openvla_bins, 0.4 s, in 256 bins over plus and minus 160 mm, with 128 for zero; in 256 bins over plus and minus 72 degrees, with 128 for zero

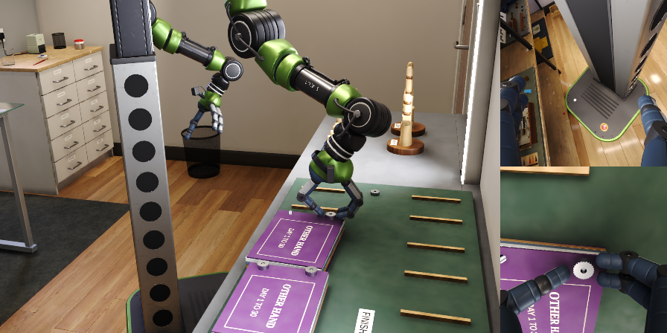R 173 109 1225, 4 93 37, 99 2 -17, 27, tips 0 -23 129, 12 21 130, -12 21 130. L -157 -113 1869, -19 91 -37, -71 13 69, 126, tips 0 75 145, 12 -74 147, -12 -74 147. Base. Camera 612, -4 -93 -37

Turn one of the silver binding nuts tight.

128 128 127 125 52 98 54 128 128 128 128 128 128 128 128 128 128 128 128 128 128 128 255 128 128 128 128 128 128 128 128 128 128 128 128
